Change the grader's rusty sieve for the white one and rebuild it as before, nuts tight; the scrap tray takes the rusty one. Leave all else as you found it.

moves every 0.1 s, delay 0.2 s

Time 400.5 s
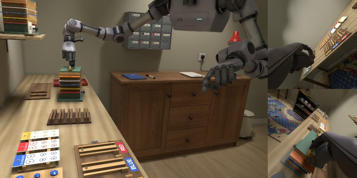C515 R408552573499600499540500408025t515526625i522566626m505565626r489540566l473538560e473504613 L572545411490585449582536544000t532422594i526390621m505460564r489462559l473464554e657532496

R501500500500501500500t501512497i499493498m500493497r500500497l500500497
R500500500500517500500t501510498m500494498
R500501500501537500500t501510497i500496499r500500497
R500500500501549500500t502512497i500495499m500494498r500500497l500500498
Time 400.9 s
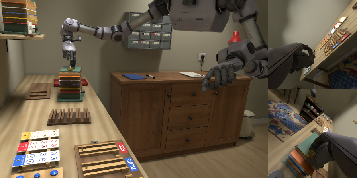C515 R408552573500600500534500406023t515527624i522565625m505564625r489540564l473538557e474504615 L572545411490585449582536544000t532422594i526390621m505460564r489462559l473464554e657532496

R500500499500552500500t502514496i499494498m500493497r500500497l500500498
R500500498499553501500t502516496i499492498m500491497r500500497l500500498
R500500498498551501500t502518495i499491498r500500497l500500498
R500500498499552501500t502519494m500491497l500501498
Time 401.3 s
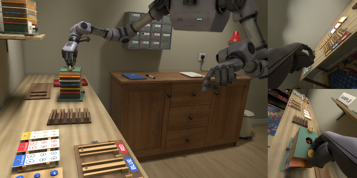C515 R408552573500600502461502408022t515528624i522565625m505564625r489540560l473538555e485506636 L572545412490586449582536544000t532422594i526390621m505460564r489462559l473464554e657532496

R500500498499553501500t503519494r500501497l500501498
R499500497500556501500l500501498
R498500498500555501500l500501498
R498500498500555501500r500501499
